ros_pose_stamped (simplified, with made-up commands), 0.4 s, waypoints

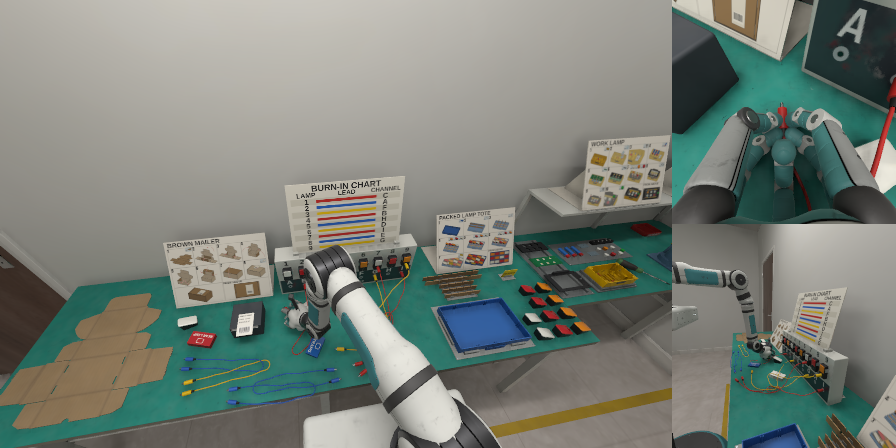R 639 277 13, 65 45 -61, -8 -76 -64, 15, tips 0 -16 146, 16 -5 147, 5 8 144, 12 -17 93, -10 -2 144. Base. Camera 27 175 1010, 76 -12 -64, -16 -99 0
pose: {position: {x: 0.6393, y: 0.2772, z: 0.0132}, orientation: {x: -0.885, y: 0.153, z: -0.314, w: 0.308}}
gripper: {position: 0.0151}
thumb: {thumb_x: 0.0000, thumb_y: -0.0163, thumb_z: 0.1465}
index: {index_x: 0.0157, index_y: -0.0052, index_z: 0.1469}
middle: {middle_x: 0.0048, middle_y: 0.0082, middle_z: 0.1436}
ring: {ring_x: 0.0122, ring_y: -0.0169, ring_z: 0.0931}
little: {little_x: -0.0095, little_y: -0.0023, little_z: 0.1438}
base: {forward: 0.0000, left: 0.0000, turn_left: 0.000}

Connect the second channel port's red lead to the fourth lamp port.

pose: {position: {x: 0.6384, y: 0.2769, z: 0.0114}, orientation: {x: -0.886, y: 0.154, z: -0.313, w: 0.307}}
gripper: {position: 0.0110}
thumb: {thumb_x: 0.0000, thumb_y: -0.0164, thumb_z: 0.1462}
index: {index_x: 0.0163, index_y: -0.0049, index_z: 0.1468}
middle: {middle_x: -0.0021, middle_y: -0.0036, middle_z: 0.1335}
ring: {ring_x: 0.0127, ring_y: -0.0174, ring_z: 0.0934}
little: {little_x: 0.0045, little_y: 0.0018, little_z: 0.1338}
